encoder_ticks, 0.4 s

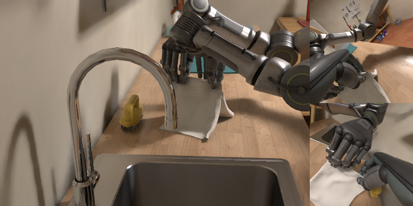R joints 50 26 73 67 -96 -49, 758 -235 138, 5 14 -99, 33 93 15, 0, tips 19 49 146, 24 68 149, 5 67 149, -15 63 145, -32 65 130. L joints 66 -12 53 53 -99 -67, 659 -187 139, -6 -20 -98, 33 92 -21, 4, tips 18 -47 146, 25 -68 149, 5 -69 148, -15 -65 145, -33 -67 130. Torso joints 789. Camera 653 1013 527, 15 -92 -35, -99 -14 -4
2617,2347,2880,2811,960,1493,0,19,49,146,24,68,149,5,67,149,-15,63,145,-32,65,130,2798,1913,2648,2653,922,1284,4,18,-47,146,25,-68,149,5,-69,148,-15,-65,145,-33,-67,130,789

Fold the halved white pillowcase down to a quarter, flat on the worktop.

2704,2395,2790,2934,929,1437,0,19,55,144,25,63,148,5,64,148,-15,63,145,-32,65,130,2828,1923,2707,2733,980,1412,0,19,-52,144,25,-63,147,5,-69,148,-15,-65,145,-33,-68,130,789
